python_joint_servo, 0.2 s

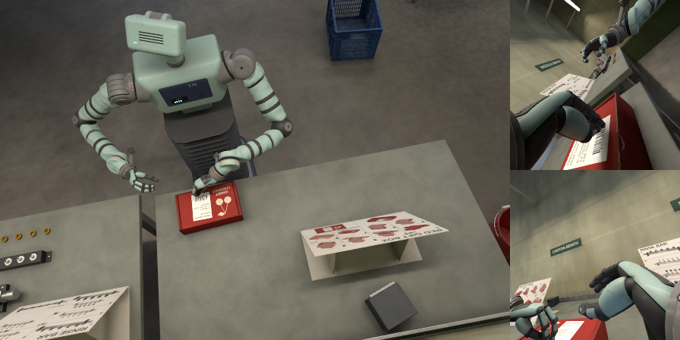R joints -12 55 -7 131 13 8 86, 393 -206 980, 37 90 -24, 83 -20 52, 31, tips 13 18 105, 17 61 105, 4 61 105. L joints 41 29 -44 111 67 -55 8, 434 -55 888, 15 -39 -91, -31 85 -42, 0, tips 9 -40 101, 17 -39 103, 5 -46 106. Torso joints 234. Base. Camera 987 169 2096, -44 1 -90, 22 97 -9
right.servo_j([-0.216, 0.960, -0.130, 2.286, 0.220, 0.144, 1.498])
right.gripper.move(0.031)
right.move_thumb(0.013, 0.018, 0.105)
right.move_index(0.017, 0.061, 0.105)
right.move_middle(0.004, 0.061, 0.105)
left.servo_j([0.720, 0.509, -0.762, 1.945, 1.175, -0.967, 0.141])
left.gripper.move(0.000)
left.move_thumb(0.009, -0.040, 0.101)
left.move_index(0.017, -0.039, 0.103)
left.move_middle(0.005, -0.046, 0.106)
torso.move(0.234)
base.move(0.000, 0.000, 0.000)

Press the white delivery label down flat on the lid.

right.servo_j([-0.217, 0.961, -0.128, 2.288, 0.220, 0.144, 1.499])
right.gripper.move(0.046)
right.move_thumb(0.013, 0.010, 0.105)
right.move_index(0.017, 0.069, 0.105)
right.move_middle(0.004, 0.069, 0.105)
left.servo_j([0.798, 0.516, -0.787, 1.935, 1.231, -1.056, 0.124])
left.gripper.move(0.043)
left.move_thumb(0.012, -0.009, 0.104)
left.move_index(0.019, -0.067, 0.106)
left.move_middle(0.004, -0.065, 0.106)
